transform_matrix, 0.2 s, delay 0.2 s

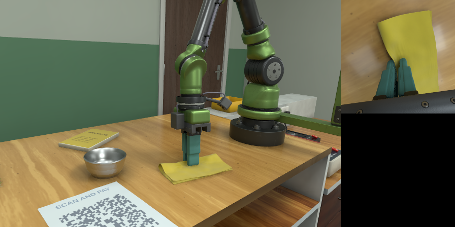R 315 20 14, 3 11 -99, 27 96 11, 9. Camera 731 423 264, -63 -74 -24, -76 65 3
matrix: -0.964 0.266 0.030 0.315 0.267 0.957 0.109 0.020 0.000 0.113 -0.994 0.014; gripper: 0.009

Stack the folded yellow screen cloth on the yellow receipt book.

matrix: -0.963 0.266 0.033 0.316 0.268 0.957 0.111 0.025 -0.002 0.116 -0.993 0.012; gripper: 0.000
